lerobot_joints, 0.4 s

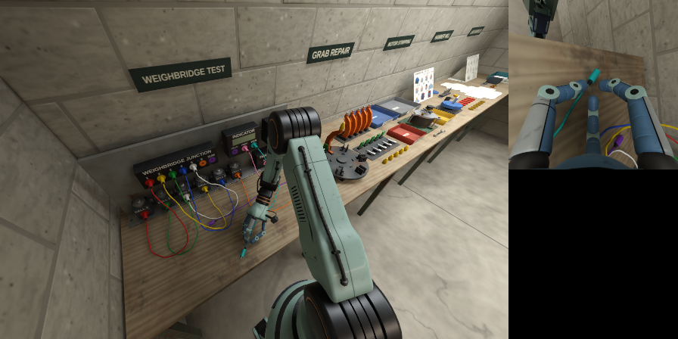R joints 18 47 111 -145 -69 70, 311 27 891, -43 69 -58, 58 71 41, 21, tips 0 -19 147, 16 9 147, -16 9 146. Torso joints 310. Base. Camera 40 167 1567, 62 -38 -69, -52 -85 0
{"j1.pos": 18.2, "j2.pos": 47.3, "j3.pos": 111.0, "j4.pos": -145.1, "j5.pos": -68.7, "j6.pos": 70.0, "grip.pos": 15, "thumb_x.pos": 0.0, "thumb_y.pos": -18.7, "thumb_z.pos": 146.6, "index_x.pos": 16.0, "index_y.pos": 9.1, "index_z.pos": 146.6, "middle_x.pos": -16.4, "middle_y.pos": 9.1, "middle_z.pos": 146.4, "t1.pos": 309.9, "forward.pos": 0.0, "left.pos": 0.0, "turn_left.pos": 0.0}

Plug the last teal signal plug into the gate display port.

{"j1.pos": 17.3, "j2.pos": 47.4, "j3.pos": 112.4, "j4.pos": -144.0, "j5.pos": -67.2, "j6.pos": 69.5, "grip.pos": 15, "thumb_x.pos": 0.0, "thumb_y.pos": -19.2, "thumb_z.pos": 146.5, "index_x.pos": 15.6, "index_y.pos": 9.6, "index_z.pos": 146.6, "middle_x.pos": -17.0, "middle_y.pos": 9.3, "middle_z.pos": 146.4, "t1.pos": 309.9, "forward.pos": 0.0, "left.pos": 0.0, "turn_left.pos": 0.0}
